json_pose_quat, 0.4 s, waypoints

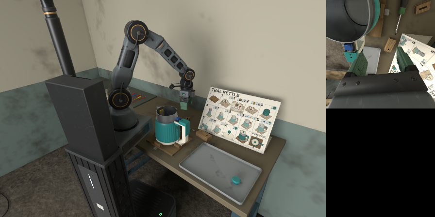R 334 -252 245, 0 1 -100, 100 8 0, 74. Base. Camera -554 -617 736, 76 45 -47, 48 -87 -6
{"arm": {"position": [0.334, -0.252, 0.245], "rotation": [0.005, -0.679, -0.734, -0.004], "gripper": 0.074}, "base": [0.000, 0.000, 0.000]}

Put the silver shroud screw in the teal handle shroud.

{"arm": {"position": [0.389, -0.322, 0.124], "rotation": [-0.002, -0.818, -0.575, -0.002], "gripper": 0.023}}
